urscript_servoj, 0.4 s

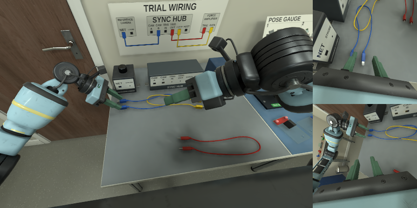R joints 98 53 -55 140 -97 66 62, 397 -85 215, 32 67 -67, 48 -72 -49, 32. L joints 78 29 -44 87 -94 85 -51, 557 105 50, -2 -64 -77, -100 4 0, 46. Torso joints 410. Base. Head -8 50. Camera 188 -10 460, 63 -9 -77, -14 -99 0
servoj([1.7107, 0.9336, -0.9563, 2.4387, -1.6981, 1.1536, 1.0809]) # right
rq_move(180) # right
servoj([1.3685, 0.5147, -0.7604, 1.5146, -1.6426, 1.4766, -0.8933]) # left
rq_move(149) # left
set_torso([0.410])
set_base([0.000, 0.000, 0.0000])
set_head([-0.1357, 0.8799])

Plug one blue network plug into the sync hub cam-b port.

servoj([1.5102, 0.7859, -1.0857, 2.4591, -2.1662, 1.0330, 1.4366]) # right
servoj([1.3700, 0.5080, -0.7660, 1.4993, -1.6487, 1.4732, -0.9025]) # left
set_base([0.000, 0.000, -0.0001])
